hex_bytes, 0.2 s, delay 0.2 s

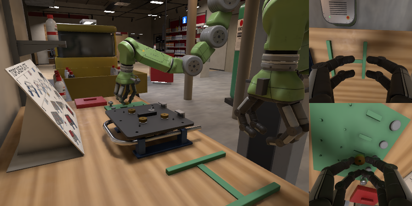R -149 253 922, -13 98 11, -65 0 -76, 22, tips 18 -20 146, 18 17 146, -18 6 146, -18 -4 146. L 239 189 377, 0 100 0, 47 0 -88, 24, tips 18 20 131, 18 -20 131, -18 -20 131, -18 20 130. Base. Camera 302, 0 28 96, 100 0 0

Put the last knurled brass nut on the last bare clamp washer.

94C9736D4728800322F29800800800800800800800800800800800800803806800800800800CEB800800800800800800800800800800800800800800800
